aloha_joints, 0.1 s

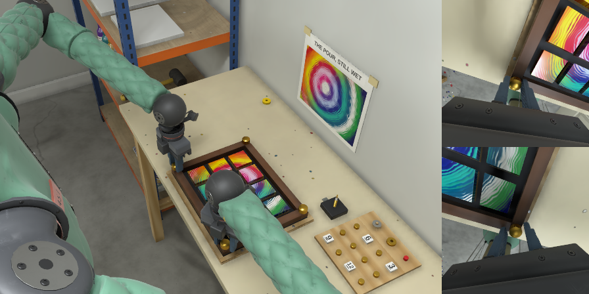R joints 58 36 -89 128 -123 92 63, 490 -30 47, 0 0 -100, 48 -88 1, 35. L joints 62 65 -92 131 62 -77 75, 510 277 50, 0 0 -100, 10 -100 0, 24. Torso joints 781. Base. Camera 144 -589 1029, 37 61 -70, 85 -52 -1
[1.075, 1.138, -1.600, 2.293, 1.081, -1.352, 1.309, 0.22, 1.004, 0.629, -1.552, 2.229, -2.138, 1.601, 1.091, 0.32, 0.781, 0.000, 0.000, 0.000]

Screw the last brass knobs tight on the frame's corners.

[1.109, 1.140, -1.642, 2.292, 1.087, -1.333, 0.807, 0.00, 1.080, 0.628, -1.632, 2.229, -2.112, 1.543, 0.619, 0.32, 0.782, 0.000, 0.000, 0.000]
